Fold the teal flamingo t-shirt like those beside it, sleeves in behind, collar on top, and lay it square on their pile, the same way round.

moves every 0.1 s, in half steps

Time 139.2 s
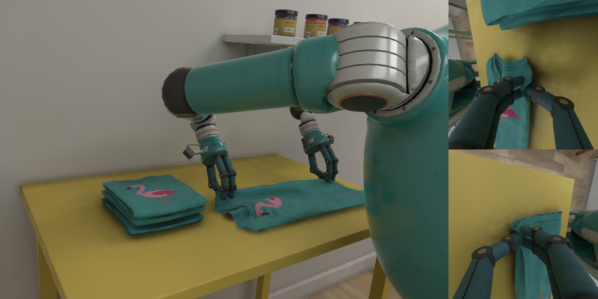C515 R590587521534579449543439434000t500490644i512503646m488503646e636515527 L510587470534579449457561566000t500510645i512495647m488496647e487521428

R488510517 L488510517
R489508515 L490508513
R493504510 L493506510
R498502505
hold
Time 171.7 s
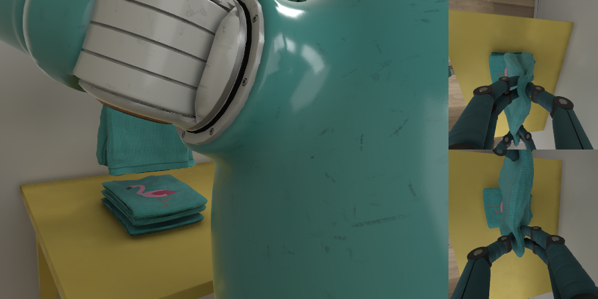C515 R477519464477597511446478581002t500484645i512502647m488504646e564471464 L449519446498598518445484582002t500510645i512490646m488492647e423484369

R485500528505500504500 L487500529505500502500
R487500529505500504500 L488500527505500502500
R485502528 L485502528505500504500
R485502528505500502500e491496496 L485502528505502504500
R485502528505500502500 L485504528
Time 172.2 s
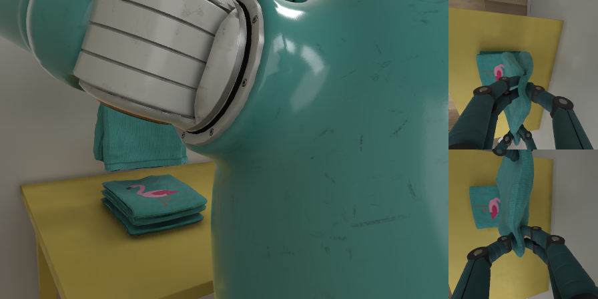C515 R473519472474595515446473580002t500484645i512502647m488505646e562472464 L445520453496597522446479582002t500510645i512490646m488492647e425485373

R486502527505500504500 L485504528505500502500
R485504528505500504500 L485504528505500502500
R485506528 L485506528505500504500
R485506528504502502500 L485506528505500504500
R485508528505502504500m500482490 L486508527
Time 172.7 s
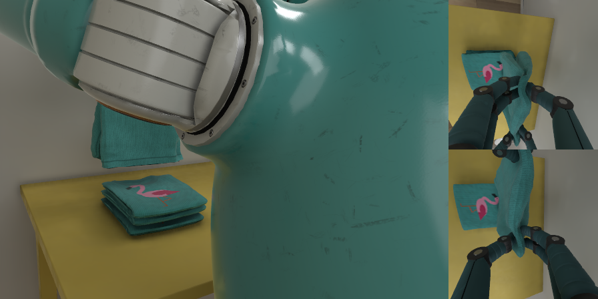C515 R470521479472594517447470579002t500484645i512502647m488505646e559474463 L441521460493596525447475581002t500510646i512490646m488492647e428486376

R487508525505500504500 L488508523504500502500
R488508521 L488508523505500502500
R489508519504500502500 L489510519505500504500
R491510516505500502500 L491512516505500504500
R492512512505500504500 L492512512
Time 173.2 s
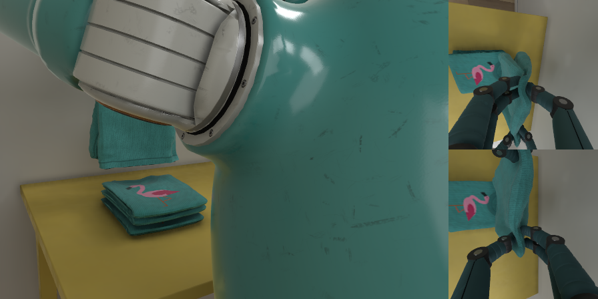C515 R466523485469593521448465578002t500484645i512502647m488505646e557476463 L438524467491595529447470580002t500510646i512490646m488492647e430487379

R493514510503500503500 L493512510504500502500
R496516509504500502500 L494516508504500502500
R495520506504500502500 L497520507504500502500
R497522503503500503500 L498520504503500503500
R500522500503500503500 L499520502503500503500
